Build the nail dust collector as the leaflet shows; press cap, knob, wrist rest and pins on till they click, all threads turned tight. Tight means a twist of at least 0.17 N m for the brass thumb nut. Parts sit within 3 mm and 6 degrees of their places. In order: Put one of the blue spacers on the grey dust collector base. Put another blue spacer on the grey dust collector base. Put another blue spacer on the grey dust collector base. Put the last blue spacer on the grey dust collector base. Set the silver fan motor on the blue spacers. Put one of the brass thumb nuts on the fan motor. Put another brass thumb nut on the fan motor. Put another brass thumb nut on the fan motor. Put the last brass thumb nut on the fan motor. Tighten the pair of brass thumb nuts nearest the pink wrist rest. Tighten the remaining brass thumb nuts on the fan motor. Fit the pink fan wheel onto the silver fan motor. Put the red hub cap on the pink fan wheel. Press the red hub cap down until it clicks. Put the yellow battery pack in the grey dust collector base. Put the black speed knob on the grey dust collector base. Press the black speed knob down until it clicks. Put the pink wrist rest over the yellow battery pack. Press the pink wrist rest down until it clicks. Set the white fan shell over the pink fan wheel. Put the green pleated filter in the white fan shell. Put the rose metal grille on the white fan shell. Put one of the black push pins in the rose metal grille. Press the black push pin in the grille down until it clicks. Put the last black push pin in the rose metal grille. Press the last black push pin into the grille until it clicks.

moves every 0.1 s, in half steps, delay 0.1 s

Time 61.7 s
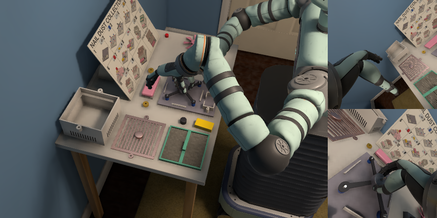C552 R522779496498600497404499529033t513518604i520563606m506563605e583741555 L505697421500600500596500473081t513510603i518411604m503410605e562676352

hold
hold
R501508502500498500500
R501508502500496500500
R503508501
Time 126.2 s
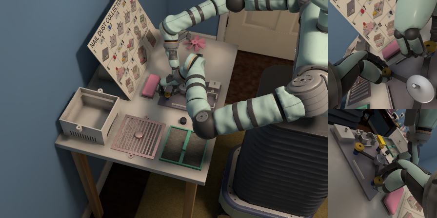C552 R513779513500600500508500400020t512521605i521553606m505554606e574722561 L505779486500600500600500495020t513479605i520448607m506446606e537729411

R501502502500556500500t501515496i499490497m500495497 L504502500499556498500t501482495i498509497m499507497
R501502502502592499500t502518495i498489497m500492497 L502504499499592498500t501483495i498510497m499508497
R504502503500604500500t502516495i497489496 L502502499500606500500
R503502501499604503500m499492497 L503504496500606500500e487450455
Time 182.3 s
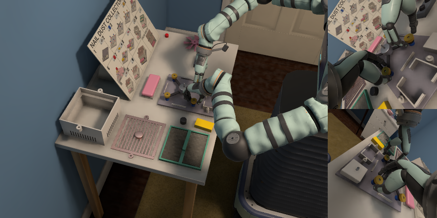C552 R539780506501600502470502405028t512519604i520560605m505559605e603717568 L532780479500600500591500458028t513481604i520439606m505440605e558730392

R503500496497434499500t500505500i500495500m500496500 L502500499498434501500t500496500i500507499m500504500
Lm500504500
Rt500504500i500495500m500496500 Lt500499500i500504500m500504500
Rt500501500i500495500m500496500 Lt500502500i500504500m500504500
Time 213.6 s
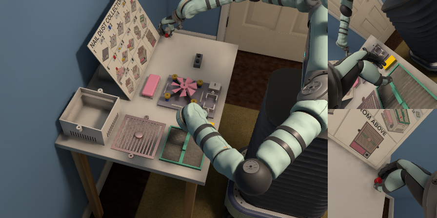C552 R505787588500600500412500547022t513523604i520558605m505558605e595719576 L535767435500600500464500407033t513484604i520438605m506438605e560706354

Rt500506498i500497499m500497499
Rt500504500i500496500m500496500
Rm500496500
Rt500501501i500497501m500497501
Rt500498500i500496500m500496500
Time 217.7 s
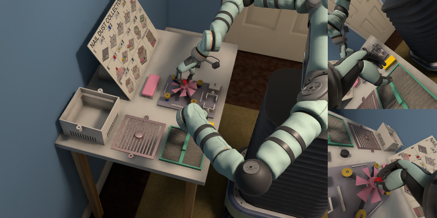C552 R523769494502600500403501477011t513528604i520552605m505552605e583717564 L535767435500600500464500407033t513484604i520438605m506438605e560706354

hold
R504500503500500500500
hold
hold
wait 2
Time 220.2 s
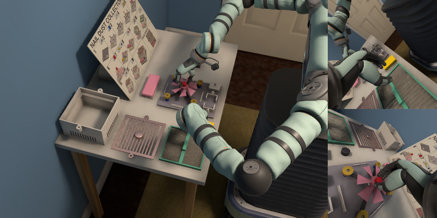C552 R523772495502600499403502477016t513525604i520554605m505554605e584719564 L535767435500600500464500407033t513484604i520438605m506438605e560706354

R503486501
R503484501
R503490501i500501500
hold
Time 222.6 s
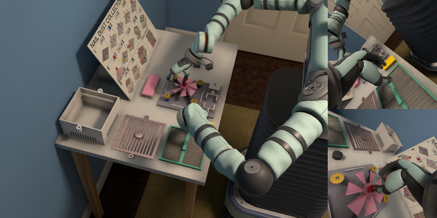C552 R516770493501600500403501476029t513518604i520560605m505560605e581717560 L535767435500600500464500407033t513484604i520438605m506438605e560707354

R502504504e497492504
R504496503
R504492503
R503492501
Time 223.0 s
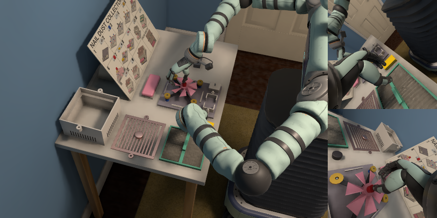C552 R516769494501600500403501476030t513518605i520560605m505560605e581716560 L534768435500600500464500407033t513484604i520438605m506438605e559707354

R504496500
hold
Rt500500499
R502502504 L502502504t500503500i500496500m500497500
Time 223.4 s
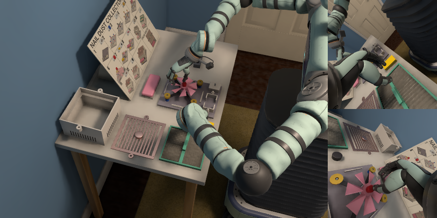C552 R517768494500600500403500476029t513518605i520560605m505560605e581716561 L535767435500600500464500407033t513484604i520438605m506438605e560706354

R502500520500506500500 L506506515t500507500i500492500m500493500
R503498539500512500500 L513510527
R505496568498518501500 L521518548e477514529
R504494591498524501500 L525526564
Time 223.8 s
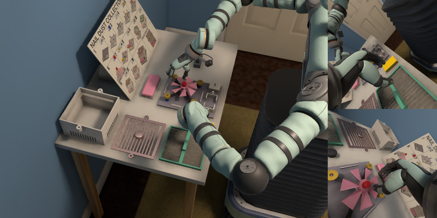C552 R517767499500600500402500482029t513518604i520560605m505560605e582715563 L536769439500600500464500407045t513490604i520431605m506431605e558708356

R503494603500528500500 L525528566
R503496603500530500500 L523530558
R504494600500530500500 L516528542
R504494600502528499500 L510522522
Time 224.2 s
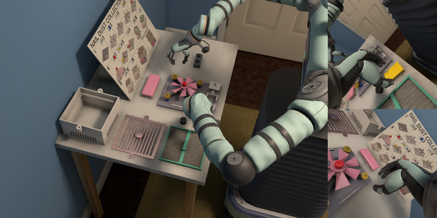C552 R517766519500600499400500501029t513518604i520560605m505560605e590713574 L541774452500600500464500407047t513491604i520431605m506431605e553714364

R504498596502528499500 L507512508
R504502587500526500500
R504510562500518500500e518490516
R503514535501512502500
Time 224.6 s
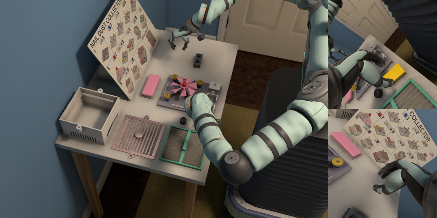C552 R517766542500600499403500524029t513518604i520560605m505560605e598711582 L542777455500600500464500407048t513491604i520431605m506431605e552717366

R501510515
hold
hold
hold
hold
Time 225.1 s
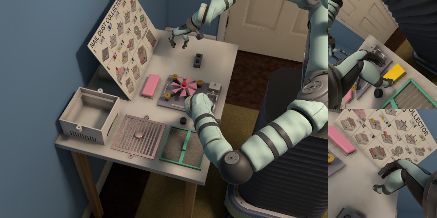C552 R517767545499600500404499527029t513518604i520560605m505560605e600710583 L542777455500600500464500407048t513491604i520431605m506431605e552717366

hold
R501502497
hold
hold
R502500499
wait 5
L502524499
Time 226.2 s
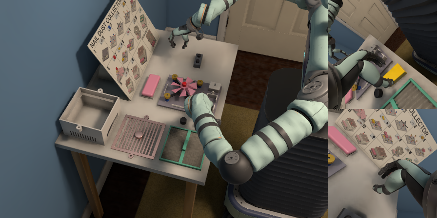C552 R517767544499600500404499527029t513518604i520560605m505560605e599710582 L542777455500600500464500407048t513491604i520431605m506431605e552717366

L500546500t500497500i500503500m500503500
L502546499t500496500i500502500m500501500
L502536499t500491500i500504501m500503500
L502520499t500498500i500501500m500501500
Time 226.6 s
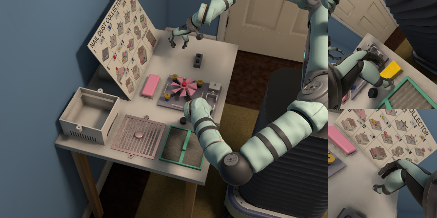C552 R517767544499600500404499527029t513518604i520560605m505560605e599710582 L541783455500600500464500407045t513490604i520432605m506432605e553721368

Lt500495500i500503500m500503500
Lt500503500i500501500m500501500
Lt500499500i500502500m500502500
Lt500496500i500505500m500505500
Lt500496500
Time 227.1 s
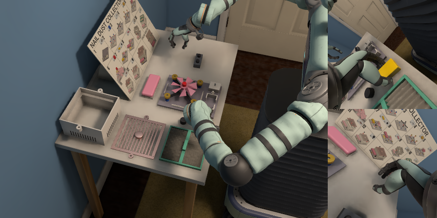C552 R517767544499600500404499527029t513518604i520560605m505560605e599710582 L541786454500600500464500407038t513486604i520435605m505435605e553722368

Lt500496500i500505500m500505500
Lt500498500i500501500m500501500
Lt500493499i500502500m500502500
Lt501487498i499505499m500504499
Lt501485497i499506499m500505498
Lt501485497i499508499m500507498
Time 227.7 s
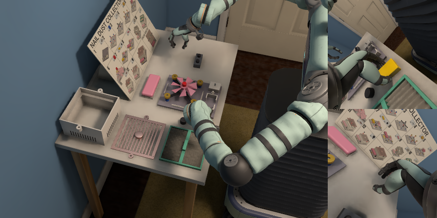C552 R517767544499600500404499527029t513518604i520560605m505560605e599710582 L541786454500600500464500407032t513483605i520438606m506438605e553722368

hold
hold
L503482501m499507498
L502462504500498500500
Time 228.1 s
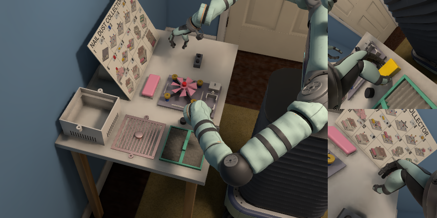C552 R517767544499600500404499527029t513518604i520560605m505560605e599710582 L542786454500600500464500407031t513482605i520439606m506438605e553722368

L503452510500484500500
L506452515500466500500
L509464520500454500500
L511478524500448500500
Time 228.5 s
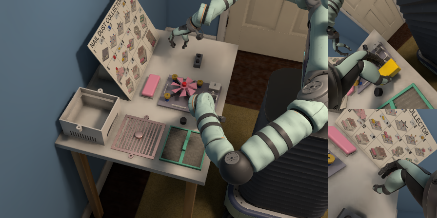C552 R517767544499600500404499527029t513518604i520560605m505560605e599710582 L542776457500600500481500402031t513482605i520439606m505438605e552717366

L511488528502446499500
L512492530502446499500
L510496531500444500500
L510500531500444500500
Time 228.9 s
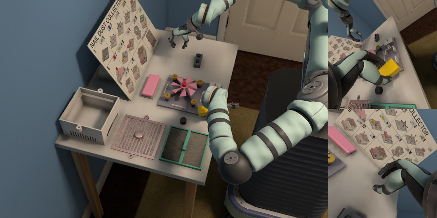C552 R517767544499600500404499527029t513518604i520560605m505560605e599710582 L544773463500600500521500402031t513482605i520439606m505438605e552718367

L511502533500444500500
L511502533500444500500
L512504530500444500500
L512506530500444500500
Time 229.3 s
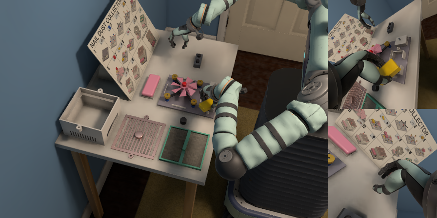C552 R517767544499600500404499527029t513518604i520560605m505560605e599710582 L546773470500600500555500417031t513482605i520439606m505438605e551728376

L512508530500446500500
L512508530500446500500
L511510528500448500500
L511514524498452501500
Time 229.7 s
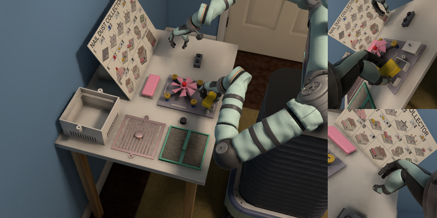C552 R517767544499600500404499527029t513518604i520560605m505560605e599710582 L548774477501600501587500450031t512482605i520439606m505438605e552739390

L508514514498464501500
L506512506500478500500
L503508501500490500500
hold
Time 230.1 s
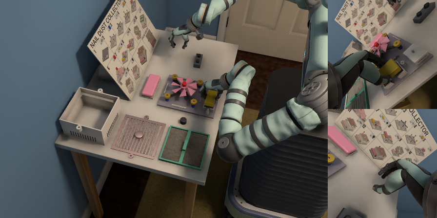C552 R517767544499600500404499527029t513518604i520560605m505560605e599710582 L549776480500600501596500472031t512482605i520439606m505438605e557747401

hold
L502502499500500500500
hold
hold
hold
L501500497
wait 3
L502500499505500504500
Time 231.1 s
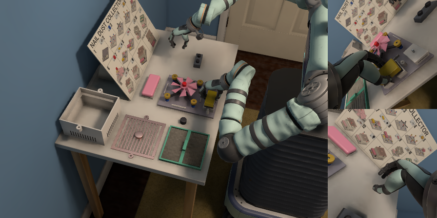C552 R517767544499600500404499527029t513518604i520560605m505560605e599710582 L549777480500600500596500472031t512482605i520439606m505438605e557748401

L504500498515500510500
L504500495519500515500
L503502494515500515500
L504506495510500510500
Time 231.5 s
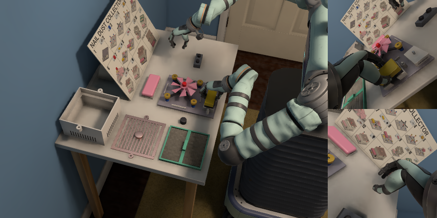C552 R517767544499600500404499527029t513518604i520560605m505560605e599710582 L549776480494599509596509473031t512482605i520439606m505438605e558748398

L504510498
L503508496
L503506494
L502504495495500496500
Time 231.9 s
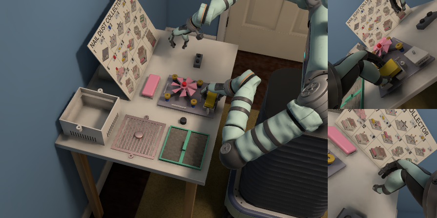C552 R517767544499600500404499527029t513518604i520560605m505560605e599710582 L549778480489599513595514473031t512482605i520439606m505438605e558748395

L499504498489500488500
L497506504485500485500
L497510504486500487500
L498512501491500491500
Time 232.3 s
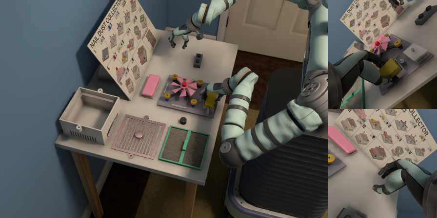C552 R517767544499600500404499527029t513518604i520560605m505560605e599710582 L549779480496600506596505473031t513482605i520439606m505438605e558749398

L500512500495500496500
L499512498
L501514497e493494499
L501518497
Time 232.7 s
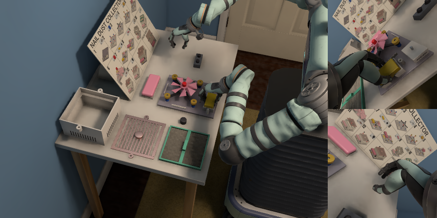C552 R517767544499600500404499527029t513518604i520560605m505560605e599710582 L549780480500600502596500473031t513483605i520439606m505439604e558749399

L499502498i499508498m500505500
L501500497
hold
hold
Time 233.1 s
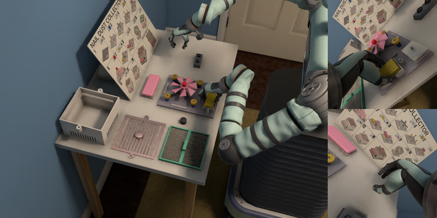C552 R517767544499600500404499527029t513518604i520560605m505560605e599711582 L548780480500600502596500472031t513483605i520439605m505439604e557748400

hold
hold
L504502498t501488498i500505499m500504500
Lt500496500i500502500m500501500
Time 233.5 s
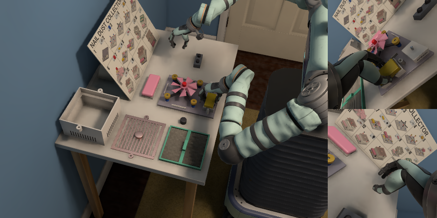C552 R517767544499600500404499527029t513518604i520560605m505560605e599711582 L548780480500600502596500473031t513483605i520439605m505439604e557748400

Lt500501500i500499500m500500499
Lt500501500m500499500
L501500497t500502500i500498500m500498500
L501498497t500502500i500497500m500497501
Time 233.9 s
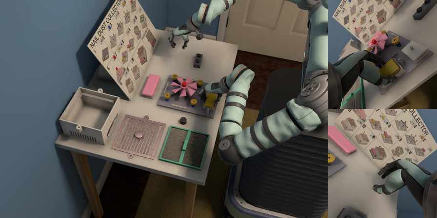C552 R517767544499600500404499527029t513518604i520560605m505560605e599711582 L549780480501600502596500473034t513485605i520438606m505438604e558749400

L502494499t500506500i500494500m500494500
L502490499i500493500m500494501
L502486499
L502482499i500498500
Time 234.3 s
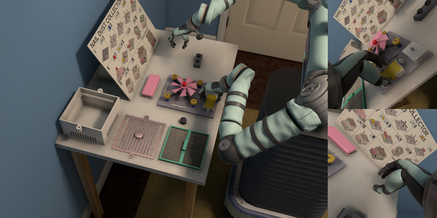C552 R517767544499600500404499527029t513518604i520560605m505560605e599711582 L549779480501600502596500473044t512489605i520433606m505433605e558748400

L502488499m500499500
hold
hold
hold
R518498508500494500500 L491494491500504500500t500496500i500504500m500505500
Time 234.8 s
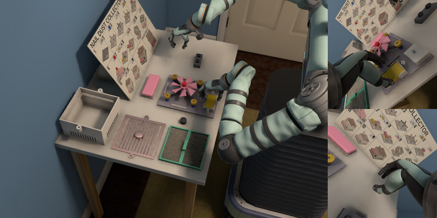C552 R517767544499600500404499527029t513518604i520560605m505560605e599711582 L549776480501600502596500473048t512491605i520431606m505431605e557748400

R540496519500488500500 L479486482500512500500
R566494534500480500500 L459486466500520500500i500504500
R585494547500474500500 L437490450500526500500i500501500m500501500
R591496551502472499500 L427494444498530501500t500493499i500504499m500503499
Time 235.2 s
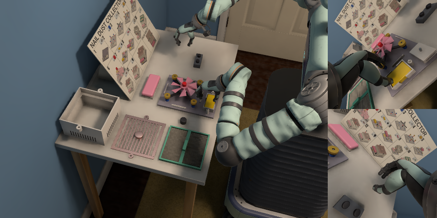C552 R525766549499600500402499518029t513518604i520560605m505560605e608708588 L543774476501600501593500464041t513488605i520434606m505435605e554743393

R587498546501474497500 L426498443498532501500t500498500i500502500m500501500
R562506535499480498500 L429508445500530500500i500501500m500499500
R536514519499486498500 L438518452500526500500t500502500i500499500m500499500
R515512508 L458524468501520502500m500499500
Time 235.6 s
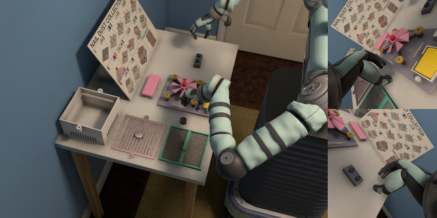C552 R542766559499600500400499500029t513518604i520560605m505560605e626700596 L527773464501600500583499444036t513485605i520436605m505436605e553731376

L480524484501512502500
R503502501 L494516494
L502506499500502500500
hold
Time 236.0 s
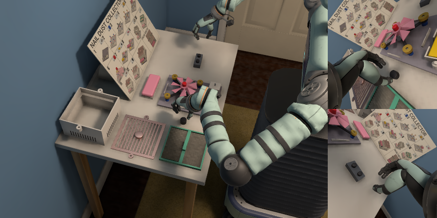C552 R544767560500600500400500497029t513518604i520560605m505560605e628700596 L521777459500600500577500436038t512486605i520436605m505435605e554729371

hold
hold
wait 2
L504524498
L504546498498500501500t500497500i500502500m500503500
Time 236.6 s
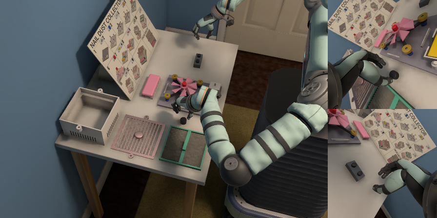C552 R544767560500600500400500497029t513518604i520560605m505560605e628700596 L521778460500600500576500436038t512486605i520436605m505435605e554729371

L504544498i500501500m500501500
L502534499t501492499i500503500m500503499
L502520499t500499500i501500500m500501500
Lt500495499i500503500m500503500
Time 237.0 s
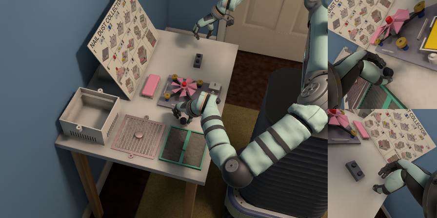C552 R544767560500600500400500497029t513518604i520560605m505560605e628700596 L521786459500600499576499436033t513483605i520437605m505437605e556734372

Lt500502500i500501500m500501500
Lt500499500i500502500m500502500
Lt500497500i500504500m500504500
hold
Li500504500m500504500
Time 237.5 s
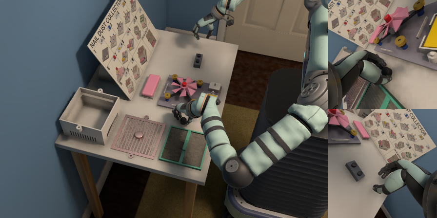C552 R544767560500600500400500497029t513518604i520560605m505560605e628700596 L521787459500600499576499436029t513481604i520439605m505440605e557734372

Lt500497500i500504500m500504500
Lt500502500i500505500m500505500
Lt500501500i500501500m500499500
Lt500495499i499501499m500501499
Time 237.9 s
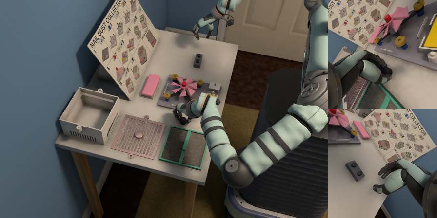C552 R544767560500600500400500497029t513518604i520560605m505560605e628700596 L521787459500600499576499436022t513479604i520444605m505444605e557734372

Lt501487497i499502499m500502498
Lt501485496i499505499m500506498
hold
Lt501489497i499507498
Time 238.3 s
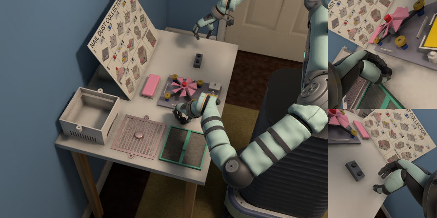C552 R544767560500600500400500497029t513518604i520560605m505560605e628700596 L521787459500600499576499436020t513477604i520444605m505444605e557734372

Lm500507498
hold
hold
L502482499
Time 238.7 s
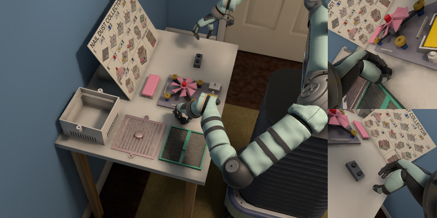C552 R544767560500600500400500497029t513518604i520560605m505560605e628700596 L521787459500600499576499436019t513477604i520444605m505445605e557734372

L504460503
L517442518502506499500
L534432538502510499500
L550448559500514500500e468484542
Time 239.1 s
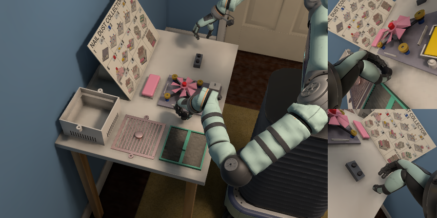C552 R544767560500600500400500497029t513518604i520560605m505560605e628700596 L522781460500600500576500435019t513477604i520445605m506445605e555731373

L562474576500516500500
L567488582502516499500
L567492582502518499500
L567492582502518499500
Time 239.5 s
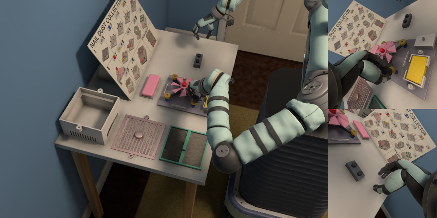C552 R544767560500600500400500497029t513518604i520560605m505560605e628700596 L535771477500600500568500426019t513477604i520445605m506445605e549732385

L568496579502516499500
L564506577502516499500
L557516567502516499500
L539522543502512499500
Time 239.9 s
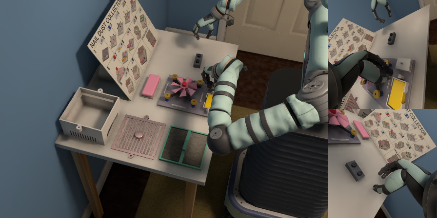C552 R544767560500600500400500497029t513518604i520560605m505560605e628700596 L550770495501600501558500418019t513477604i520444605m505446605e548736402

L519524519502506499500
L507518505
hold
hold
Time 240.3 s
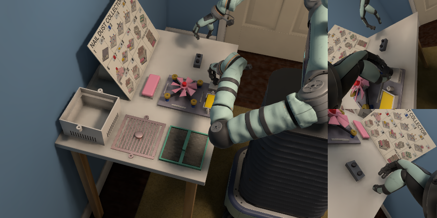C552 R544767560500600500400500497029t513518604i520560605m505560605e628700596 L555774501501600501553500415019t513477604i520444605m505446605e550739408

hold
hold
hold
L500500496
hold
